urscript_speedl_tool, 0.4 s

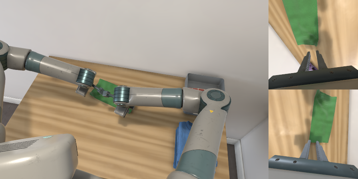R -8 903 527, 9 94 34, 44 -34 83, 24. L -237 896 652, -18 87 46, -39 36 -85, 26. Base. Camera 961, 2 81 58, 100 -2 0

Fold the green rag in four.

speedl(in_tool([0.019, 0.036, -0.051, 0.18, -0.05, 0.48]), a=5) # right
rq_move(195) # right
speedl(in_tool([-0.058, -0.039, -0.047, -0.28, 0.23, -0.13]), a=5) # left
rq_move(197) # left
set_base([0.000, 0.000, 0.000])
